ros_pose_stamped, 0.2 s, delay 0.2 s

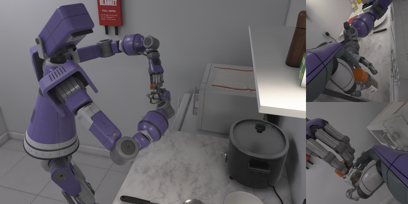R 452 -75 236, -21 96 -19, 98 22 0, 58, tips 15 10 124, 24 84 126, 6 83 125, -10 41 66. L 451 -74 283, -5 -2 -100, 19 98 -2, 30, tips 16 -23 124, 22 -69 125, 4 -68 125, -13 -59 120. Camera -161 -1178 865, 42 77 -47, 88 -48 -1
right_pose: {position: {x: 0.4525, y: -0.0754, z: 0.2363}, orientation: {x: -0.482, y: -0.602, z: -0.400, w: 0.496}}
right_gripper: {position: 0.0583}
right_thumb: {thumb_x: 0.0153, thumb_y: 0.0101, thumb_z: 0.1244}
right_index: {index_x: 0.0239, index_y: 0.0835, index_z: 0.1256}
right_middle: {middle_x: 0.0065, middle_y: 0.0833, middle_z: 0.1253}
right_ring: {ring_x: -0.0102, ring_y: 0.0407, ring_z: 0.0660}
left_pose: {position: {x: 0.4509, y: -0.0735, z: 0.2828}, orientation: {x: -0.094, y: -0.995, z: 0.010, w: 0.022}}
left_gripper: {position: 0.0303}
left_thumb: {thumb_x: 0.0155, thumb_y: -0.0230, thumb_z: 0.1243}
left_index: {index_x: 0.0216, index_y: -0.0687, index_z: 0.1254}
left_middle: {middle_x: 0.0037, middle_y: -0.0680, middle_z: 0.1248}
left_ring: {ring_x: -0.0125, ring_y: -0.0594, ring_z: 0.1200}

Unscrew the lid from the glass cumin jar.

right_pose: {position: {x: 0.4523, y: -0.0753, z: 0.2361}, orientation: {x: -0.482, y: -0.601, z: -0.400, w: 0.496}}
right_gripper: {position: 0.0580}
right_thumb: {thumb_x: 0.0155, thumb_y: 0.0105, thumb_z: 0.1240}
right_index: {index_x: 0.0241, index_y: 0.0836, index_z: 0.1256}
right_middle: {middle_x: 0.0065, middle_y: 0.0837, middle_z: 0.1249}
right_ring: {ring_x: -0.0102, ring_y: 0.0406, ring_z: 0.0656}
left_pose: {position: {x: 0.4508, y: -0.0734, z: 0.2834}, orientation: {x: -0.128, y: -0.991, z: 0.008, w: 0.023}}
left_gripper: {position: 0.0153}
left_thumb: {thumb_x: 0.0173, thumb_y: -0.0514, thumb_z: 0.1158}
left_index: {index_x: 0.0200, index_y: -0.0494, index_z: 0.1193}
left_middle: {middle_x: 0.0047, middle_y: -0.0597, middle_z: 0.1223}
left_ring: {ring_x: -0.0125, ring_y: -0.0592, ring_z: 0.1200}
